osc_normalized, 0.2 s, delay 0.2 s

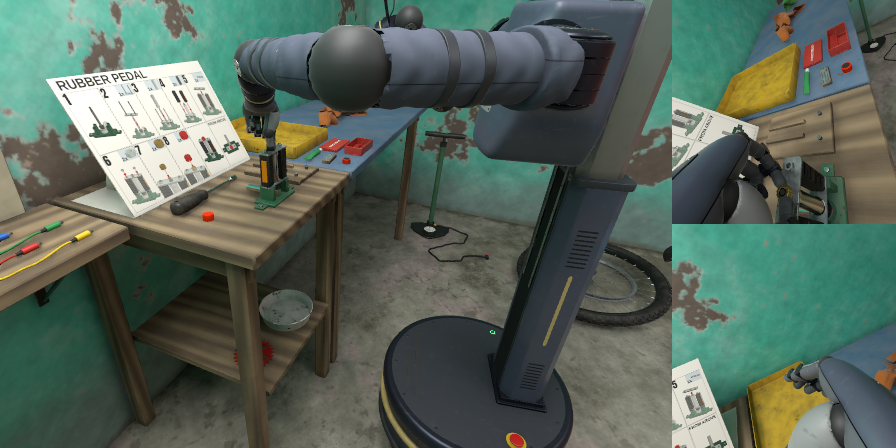R 511 -286 1089, 65 50 -57, 64 -76 7, 96, tips 15 -12 123, 21 106 124, 4 106 125, -13 107 122, -28 104 102. L 573 72 917, 0 0 -100, -31 95 0, 3, tips 18 -33 106, 18 -59 108, 7 -45 63, -10 -43 56, -22 -41 51. Base. Camera 271 870 1190, 16 -86 -48, -98 -20 3

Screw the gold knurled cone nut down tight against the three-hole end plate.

[0.000, 0.000, 0.000, 0.000, 0.000, 0.000, -1.00, 0.000, 0.000, 0.000, 0.000, 0.000, 0.000, 0.000, 0.000, 0.000, 0.000, 0.000, 0.000, 0.000, 0.000, 0.000, 0.000, 0.006, -0.001, -0.001, 0.000, 0.228, 0.91, 0.000, 0.025, 0.013, -0.006, -0.025, 0.012, 0.000, 0.000, 0.000, 0.000, 0.000, 0.000, 0.000, 0.000, 0.000, 0.000, 0.000, 0.000]
